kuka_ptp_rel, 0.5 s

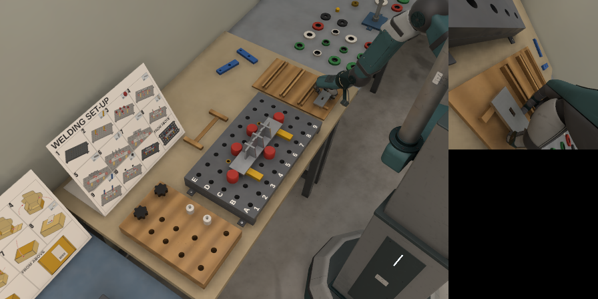R joints -78 60 103 -24 -30, 184 565 846, 32 7 -95, -20 98 0, 21, tips 15 21 125, 15 71 126, 7 44 73. Torso joints 759. Base. Camera -912 9 2050, 42 43 -80, 71 -70 0

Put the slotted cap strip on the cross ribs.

PTP_REL {A1 0.09, A2 -5.48, A3 3.04, A4 2.43, A5 -0.07}
GRIP(5.5)
SET_thumb({thumb_x 1.0, thumb_y 7.9, thumb_z -3.1})
SET_index({index_x 1.3, index_y -6.4, index_z -2.4})
SET_middle({middle_x 0.0, middle_y 0.1, middle_z -4.3})
